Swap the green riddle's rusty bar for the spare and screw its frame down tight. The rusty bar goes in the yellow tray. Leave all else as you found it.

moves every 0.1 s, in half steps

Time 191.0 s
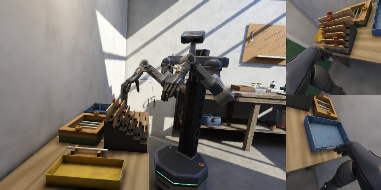C512 R486556539500600500427500431096t515488623i521606624m504606625r487607622l472604602e563550553 L542545459500600500573500569096t515512623i521394624m504394625r487393622l472396602e623541474

R501500502 L501498502
R501496502 L501494502
R500486504e498488501 L501486502e498488501
R500474504e498474501 L500474504e498474501
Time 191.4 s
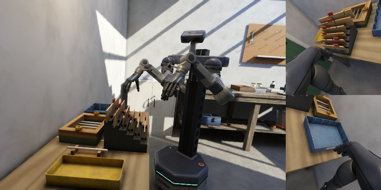C512 R485553539500600500427500431096t515488623i521606624m504606625r487607622l472604602e563548553 L542543458500600500573500569096t515512623i521394624m504394625r487393622l472396602e623540474

R502464504e500464500 L500462504e500464500
R501454502e496458497 L502454504e497458499
R501448502e494452496 L501448502e495454498
R499454503e496456497 L499452503e496456500
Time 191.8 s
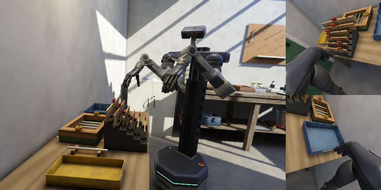C512 R486543539500600500427500431096t515488623i521606624m504606625r487607622l472604602e562539553 L542533459500600500572500569096t515512623i521394624m504394625r487393622l472396602e623530473

R499458503e498460501 L499458503e498458501
R499456503e498458501 L500456504e500458500
R502456504e500456500 L502456504e500458500
R502458504e500458500 L502456504e500458500
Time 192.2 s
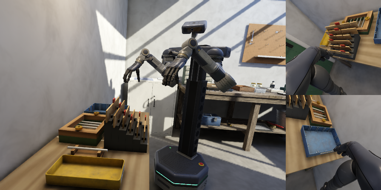C512 R486535539500600500427500431096t515488623i521606624m504606625r487607622l472604602e562530553 L542524459500600500573500569096t515512623i521394624m504394625r487393622l472396602e623521473

R501458502e500458500 L501458502e498458501
R499456503e497456499 L499456503e498458501
R499458503e498458501 L499458503e498458501
R499456503e498458501 L500454504e498456501
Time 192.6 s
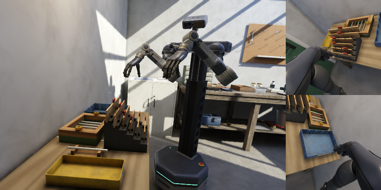C512 R485525539500600500427500431096t515488623i521606624m504606625r487607622l472604602e562520553 L541514459500600500573500569096t515512623i521394624m504394625r487393622l472396602e623511473

R502456504e500456500 L502454504e500456500
R502458504e500458500 L502456504e500458500
R501460502e500460500 L501460502e500460500
R499468503e501466502 L499468503e501466502
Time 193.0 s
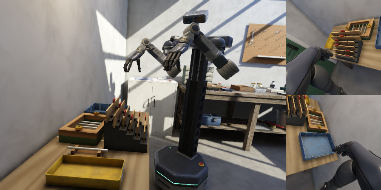C512 R486516539500600500427500431096t515488623i521606624m504606625r487607622l472604602e562511553 L542505459500600500573500569096t515512623i521394624m504394625r487393622l472396602e623502473

R499480503e502476504 L499480503e502478504
hold
R502498504
hold
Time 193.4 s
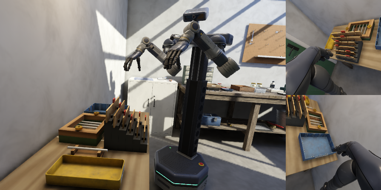C512 R486514539500600500427500431096t515488623i521606624m504606625r487607622l472604602e563508553 L541503459500600500573500569096t515512623i521394624m504394625r487393622l472396602e623499474

hold
L502496504
hold
Lr500502501
Li501500500m501500500r500525500l501510505
Li502500500m502500500r501555484l504540505
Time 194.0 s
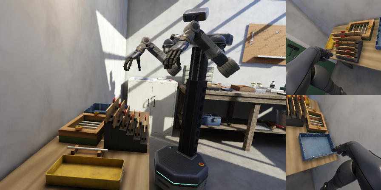C512 R486514539500600500427500431096t515488623i521606624m504606625r487607622l472604602e563508553 L542503459500600500573500569096t515512623i521394624m504394625r487401623l472398604e623499474

Li502500500r502559458l507562483
Lr502537446l506551456
Lr501512463l503523457
Ll500502475
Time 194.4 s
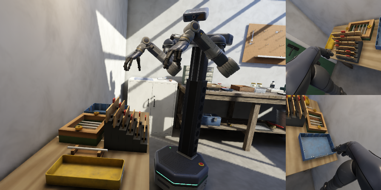C512 R486514539500600500427500431096t515488623i521606624m504606625r487607622l472604602e563508553 L542503459500600500573500569096t515512623i523394624m506394625r490460574l479462575e623499474

Lr500499497l500499494
Lr500499499l501500498
Rr500498500 Ll501500498
Ri501500500m501500500r500475500l501490505
Ri502500500m502500500r501445484l504460505
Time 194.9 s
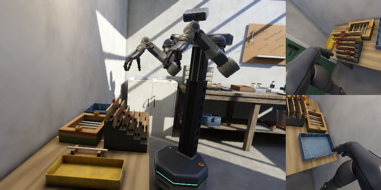C512 R486514539500600500427500431096t515488623i521606624m504606625r487604622l472604602e563508553 L542503459500600500573500569096t515512623i523394624m506394625r490460566l479462561e623499474

Ri502500500r502442458l507438483 Ll500499499
Rr502464447l506449456
Rr501489463l503477457
Rl500498477
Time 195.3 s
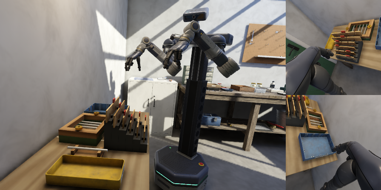C512 R486514539500600500427500431096t515488623i523606624m506606625r489541570l479537569e563508553 L542503459500600500573500569096t515512623i523394624m506394625r490459566l479461560e623499474

Rr501500496l500501494
R503500501500502500500t500505501i500492501m500495500l500501496 L500500504500502500500t500495501i500508501m500505500
R508500494500508500500t500512501i500485501m500488500 L503502507500514500500t500488501i500515501m500512500
R516498486500516500500t500512501i501486500m500488500 L506506513500528500500t500488501i501514500m500512500
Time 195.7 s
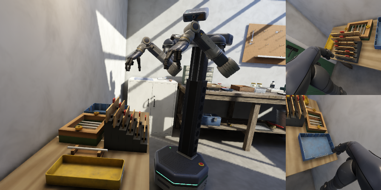C512 R486514538500600500426500433090t515494624i523597626m506601625r490541566l478539561e564508553 L542504459500600500576500565090t515506624i523403626m506399625r490459566l479461560e624500474

R519498480498520501500t500513500i501489500m500488500 L507510514498538501500t500487500i501511500m500512500
R522498476500522500500t500511500i500495500m500489500 L509512515500544500500t500489500i500505500m500511500
R526498470500528500500t500506500i500496500m501495500 L511514519500550500500t500494500i500504500m500505500
R529500467500534500500t500504500m501495500 L510516522500554500500t500496500m500504500
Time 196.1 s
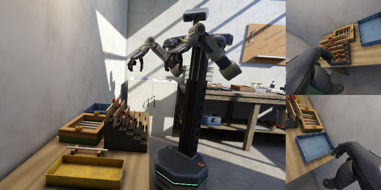C512 R491514532500600500415500448064t515508624i524586625m506587625r490541566l478539560e571510555 L544506462500600500593500537064t515492624i524414625m506413625r490459566l479461560e628504475

R530500466500534500500t500515499i499492500m500494499r500500499l501500498 L510516522500558500500t500485499i499508500m500506499r500500498l500500499e515510504
R530498466500534500500t500501500i500499500m500499500r499500500l501500499 L510516522500558500500t500499500i500501500m500501500r501500500l501500500e512504501
R530498466500534500500m500501500 L510516522500556500500m501500500
R529498468498532501500m500502500 L509514520500554500500r500500501
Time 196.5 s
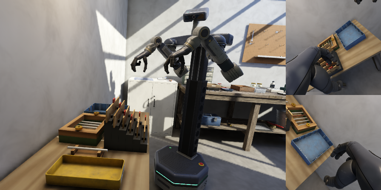C512 R497514525500600500405500469054t515514624i523582625m506584625r490540566l479539559e578510557 L546510466500600500600500500054t515486624i523418625m506416625r490460566l479461559e631506476

R523500474498526501500e515490499 L509512518500550500500
R519500480500522500500 L509512518500544500500
R515498484500518500500 L507510514500534500500
R514498487500514500500 L503506512500526500500
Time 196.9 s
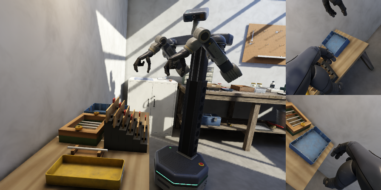C512 R502514518500600500401500488060t515509624i524584625m506585625r490540566l479539559e581509557 L548513469500600500593500464060t515491624i524416625m507416625r490460566l479461560e630506476

L502502508500514500500
R503498501
hold
hold
hold
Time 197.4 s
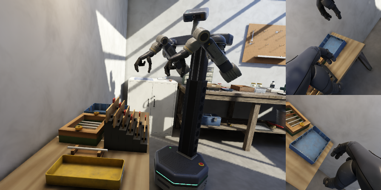C512 R503514517500600500400500492060t515509624i524584625m506585625r490540566l479539559e581508556 L548514470500600500590500456060t515491624i524416625m507416625r490460566l479461560e629506476

hold
R500500504 L500498504
R501500506 L501496506
hold
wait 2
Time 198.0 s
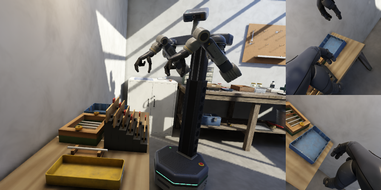C512 R503514517500600500400500492060t515509624i524584625m506585625r490540566l479539559e581508557 L548514470500600500590500456060t515491624i524416625m507416625r490460566l479461560e629506476

B501502499
B503506495
B507511490
B511516485
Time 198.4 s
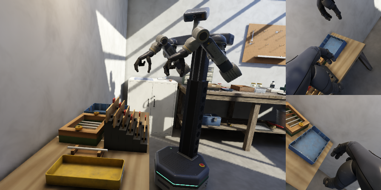C512 R503514517500600500400500494060t515509624i524584625m506585625r490540566l479539559e581508554 L547513469500600500589500455060t515491624i524416625m507416625r490460566l479461560e628506473

B515522481
B518528477
B521532473
B524536468
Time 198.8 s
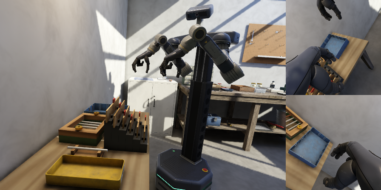C512 R499514509500600500400500502060t515509624i524584625m506585625r490540566l479539559e580508543 L539514458500600500585500448060t515491624i524416625m507416625r490460566l479461560e621506459

B527540464
B530544461
B532548459
B535551456
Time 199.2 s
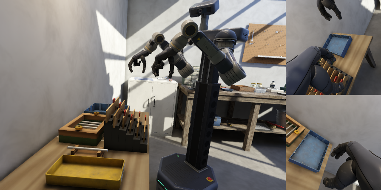C512 R493514500500600500401500514060t515509624i524584625m506585625r490540566l479539559e578508524 L526513444500600500578500438060t515491624i524416625m507416625r490460566l479461560e608506435

B537553453
B538555451
B539557450
B540558449
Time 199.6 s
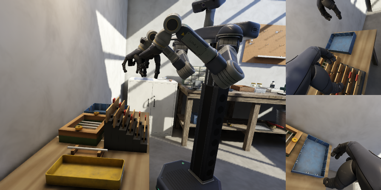C512 R483514489500600500404500529060t515509624i524584625m506585625r490540566l479539559e571508500 L508514428500600500568500427060t515491624i524416625m507416625r490460566l479461560e588506408

B540558448
B540558448
B541558449
R500500504498502501500 B540557449
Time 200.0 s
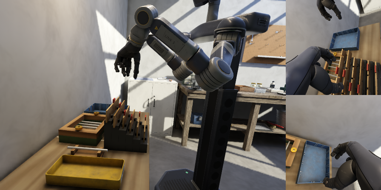C512 R471514479500600500410500544060t515509624i524584625m506585625r490540566l479539559e560508476 L486513416500600500555500417060t515491624i524416625m507416625r490460566l479461560e562506383

B539556450
R502498504 B537554452
B535552455
B533549457
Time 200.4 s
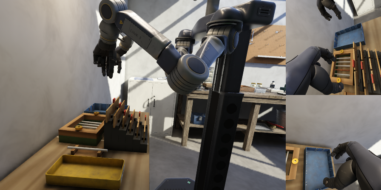C512 R461514473500600500417500556060t515509624i524584625m506585625r490540566l479539559e547508456 L467514408500600500544500410060t515491624i524416625m507416625r490460566l479461560e535506363

B531546459
B529542462
B526539466
B523534471
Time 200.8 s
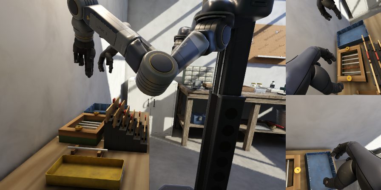C512 R450514468500600500425500566060t515509624i524584625m506585625r490540566l479539559e534508442 L448514403500600500532500405060t515491624i524416625m507416625r490460566l479461560e511506351

B520530475
B516525478
B512520482
B509514488
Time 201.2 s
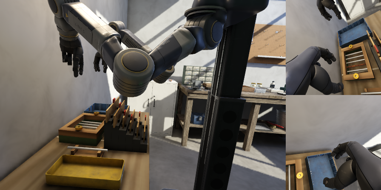C512 R444514466500600500429500571060t515509624i524584625m506585625r490540566l479539559e526508434 L438514401500600500526500403060t515491624i524416625m507416625r490460566l479461560e497506345

B506508493
hold
hold
hold
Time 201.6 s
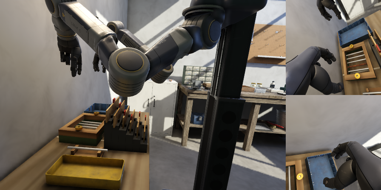C512 R443514466500600500430500571060t515509624i524584625m506585625r490540566l479539559e524508433 L437514402500600500525500403060t515491624i524416625m507416625r490460566l479461560e494506344

hold
hold
hold
hold
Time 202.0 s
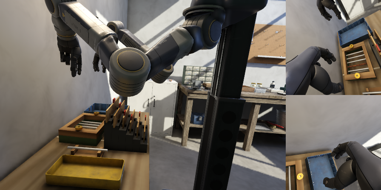C512 R443514466500600500430500571060t515509624i524584625m506585625r490540566l479539559e524508433 L437514401500600500525500403060t515491624i524416625m507416625r490460566l479461560e494506344

hold
hold
R504520498500506500500t500506500i500495500m500495500 L503518505500510500500t500494500i500505500m500505500
R501544493500512500500 L503544505500520500500
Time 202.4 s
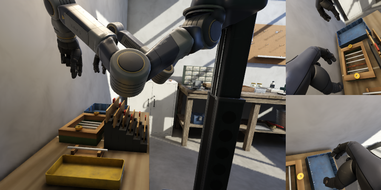C512 R444517466500600500432500573055t515512624i524581625m506582625r490540566l479539559e525509433 L437517402500600500520500402055t515488624i524419625m507418625r490460566l479461560e494507344

R497566488500516500500i500495500m500495500 L502568508500532500500i500505500m500505500
R498582486500522500500t500504500i500495500m500495500 L501582511500540500500t500496500i500505500m500505500
R499590485500524500500t500504500m500495500 L501590513500542500500t500496500
R499592483500524500500t501514498i499493499m500494499r500500499e514524511 L501592513498544501500t501486498i499507499m499506499r500500499l500500499
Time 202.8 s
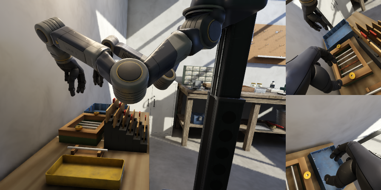C512 R443533462500600500443499582045t515516624i524576625m506577625r490540566l479539559e529517436 L437533404501600500495500400045t515484624i524424625m507423625r490460566l479461560e495512349

R499594483498524501500t500502500i500499500m500499500r501500500e509516509 L501592513499544503500t500498500i500501500m500501500l499500500
R499592483498524501500t501515497i499492499m500492498r500500499l500500499e503514512 L501590513501544502500t501485497i499508499m500508498r500500499l500500499
R498588486500524500500t499495501i500502501m500501501r500500501l500500501e494510511 L501588513500542500500t499505501i500498501m500499501r500500501l500500501
R499582487500522500500l500500501 L502582510500540500500r500500501
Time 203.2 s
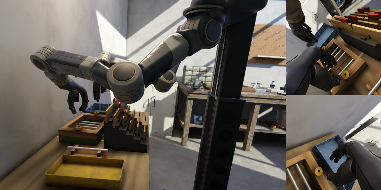C512 R442556458500600500461500592033t515525624i523572625m506572625r490540566l479539559e530520438 L436556406501600500459500409033t515475624i523428625m506428625r490460566l479461560e492514355

R500564491498516501500 L502564508499530503500
R502544495498510501500 L503544505499516503500m500498500
R504522498 L504522503500508500500
hold
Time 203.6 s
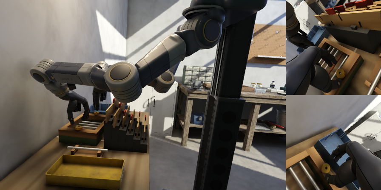C512 R441564457500600500467500594041t515519625i523575626m506575625r490540566l479539560e529522440 L436564407500600500448500414041t515481625i523425626m506425625r490460566l479461560e490515360

hold
R501498502500500500500
hold
hold
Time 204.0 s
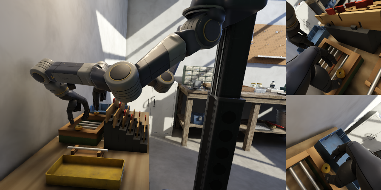C512 R441564457500600500467500594041t515519625i523575626m506575625r490540566l479539560e529521440 L436564407500600500448500414042t515481625i523425626m506425625r490460566l479461560e490514360

hold
L504498503
R503498501
R503496501 L504498503
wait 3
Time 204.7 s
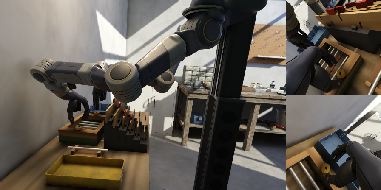C512 R441564457500600500467500594041t515519625i523575626m506575625r490540566l479539560e529521440 L436564407500600500448500414042t515481625i523425626m506425625r490460566l479461560e490514360

Le496488491
Le492478484
Le491472482
Le490468483
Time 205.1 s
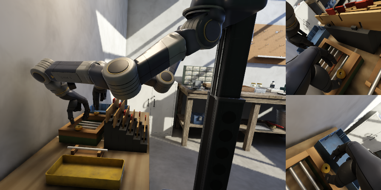C512 R441564457500600500467500594041t515519625i523575626m506575625r490540566l479539560e529521440 L436564407500600500448500414042t515481625i523425626m506425625r490460566l479461560e489511357

Le491468485
Le490468487
Le491472491
hold
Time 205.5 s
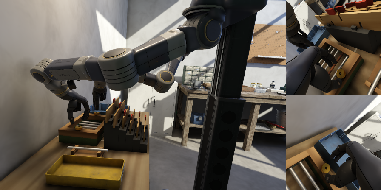C512 R441564457500600500467500594041t515519625i523575626m506575625r490540566l479539560e529521440 L436564407500600500448500414042t515481625i523425626m506425625r490460566l479461560e487504353

hold
hold
R504516503i500499500 L504514503i500501500m500501500
R504530503 L504530503
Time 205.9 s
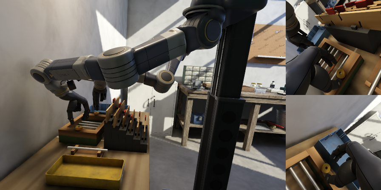C512 R441565457500600500467500594041t515519625i523575626m506575625r490540566l479539560e529522440 L436565407500600500448500414041t515481625i523425626m506425625r490460566l479461560e487504354

R501532502 L503532501t500499500
R501526502t500501500 L501524502499500503500
R504520503 L501520502
R504516503 L503516501
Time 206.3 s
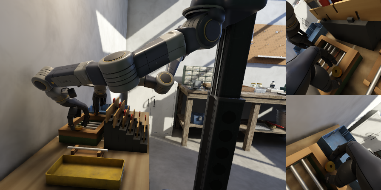C512 R441572457500600500467500594040t515519625i523574626m506575625r490540566l479539560e529523442 L436572407500600500448500414040t515481625i523426626m506425625r490460566l479461560e487507355

hold
hold
hold
Rt500509500i500491500m500491500 Lt500491500i500509500m500508500
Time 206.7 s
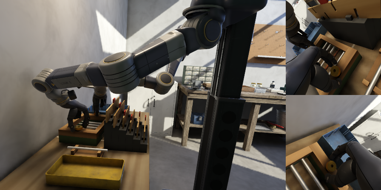C512 R441573457500600500467500594039t515520625i523574626m506575625r490540566l479539560e529524442 L436573407499600500448500414039t515480625i523426626m506426625r490460566l479461560e488507356

Rt500513500i500487500m500488500 Lt500488500i500513500m500512500
Rt500508500i500494500m500491500 Lt500492500i500506500m500509500
Rt501507498i500496499m500497499r500500499l500500499 Lt501493498i500504499m500503499r500500499l500500499
Rt502517494i499491496m500494496r500500497l500500497 Lt502483495i499508497m500506497r500500497l500500497
Rt502524491i498488495m499491495l501500497 Lt502476491i499512495m500509495l501500497
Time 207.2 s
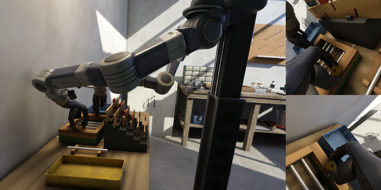C512 R441573457500600500467500594022t515528624i524565626m506566625r490540565l478539559e529524442 L436573407499600500448499414023t515472624i524434626m506434625r490460565l478461559e488507356

R501498502501492502500t502523492i498488496r500500497 L504498503500490500500r500500497
R501498502501474502500t502523492i498487496m500490496r500500497l501501497 L504498503500474500500t502476492i498514496m499511496r500500497l501499497e516506477
R503496501500460500500t502525491i499486496 L505496502502460499500r500500497
R503498501500454500500m500489496r500500497l500500498e533522509 L505496502502454499500r500500497l500500498
